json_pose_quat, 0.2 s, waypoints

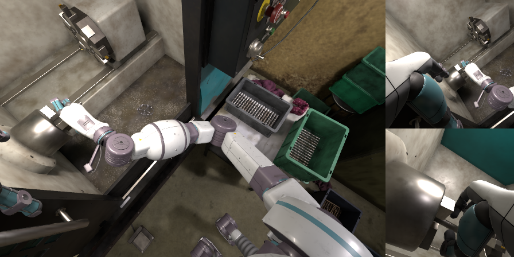R 871 82 366, 84 15 -51, 52 -1 85, 16, tips 24 33 133, 26 84 136, 8 54 93. L 585 140 646, 0 0 -100, -100 0 0, 119, tips 21 14 152, 30 -130 154, 6 -130 154. Camera 359 -36 927, 28 -26 -92, -68 -73 0
{"right": {"position": [0.871, 0.082, 0.366], "rotation": [0.296, 0.593, 0.637, 0.395], "gripper": 0.016, "thumb": [0.024, 0.033, 0.133], "index": [0.026, 0.084, 0.136], "middle": [0.008, 0.054, 0.093]}, "left": {"position": [0.585, 0.140, 0.646], "rotation": [0.001, 0.707, -0.707, 0.000], "gripper": 0.119, "thumb": [0.021, 0.014, 0.152], "index": [0.030, -0.130, 0.154], "middle": [0.006, -0.130, 0.154]}}

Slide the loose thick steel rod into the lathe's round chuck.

{"right": {"position": [0.874, 0.059, 0.365], "rotation": [0.296, 0.592, 0.637, 0.395], "thumb": [0.024, 0.032, 0.133], "index": [0.026, 0.083, 0.136]}, "left": {"rotation": [0.000, 0.708, -0.707, 0.000]}}
